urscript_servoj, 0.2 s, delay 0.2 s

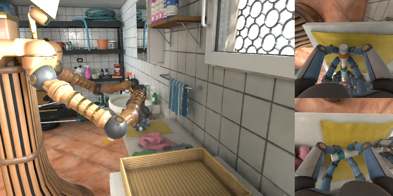R joints 42 60 -84 110 68 -93 22, 627 -66 43, 2 22 -97, 75 64 16, 34, tips 0 -25 177, 28 -1 177, -2 28 178, -27 0 177. L joints 41 59 -81 106 68 -96 -79, 637 77 42, -2 -21 -98, 76 64 -15, 35, tips 0 27 177, 27 -3 177, 3 -28 177, -27 2 178. Torso joints 278. Base. Camera 264 -1393 611, 29 92 -25, 95 -31 -1
servoj([0.7314, 1.0440, -1.4641, 1.9118, 1.1790, -1.6186, 0.3836]) # right
rq_move(211) # right
set_thumb([0.000, -0.025, 0.177]) # right
set_index([0.028, -0.001, 0.177]) # right
set_middle([-0.002, 0.028, 0.178]) # right
set_ring([-0.027, 0.000, 0.177]) # right
servoj([0.7134, 1.0211, -1.4152, 1.8567, 1.1869, -1.6745, -1.3804]) # left
rq_move(209) # left
set_thumb([0.000, 0.027, 0.177]) # left
set_index([0.027, -0.003, 0.177]) # left
set_middle([0.003, -0.028, 0.177]) # left
set_ring([-0.027, 0.002, 0.178]) # left
set_torso([0.278])
set_base([0.000, 0.000, 0.0000])

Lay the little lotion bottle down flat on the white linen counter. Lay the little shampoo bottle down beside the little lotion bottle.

servoj([0.7345, 1.0315, -1.4759, 1.9043, 1.1631, -1.6082, 0.3756]) # right
rq_move(231) # right
set_thumb([0.000, -0.018, 0.174]) # right
set_index([0.013, 0.009, 0.170]) # right
set_middle([0.008, 0.013, 0.170]) # right
set_ring([-0.018, -0.008, 0.172]) # right
servoj([0.7161, 1.0209, -1.4369, 1.8485, 1.1804, -1.6520, -1.3824]) # left
rq_move(228) # left
set_thumb([0.000, 0.017, 0.172]) # left
set_index([0.013, 0.000, 0.170]) # left
set_middle([0.000, -0.014, 0.171]) # left
set_ring([-0.012, 0.000, 0.171]) # left
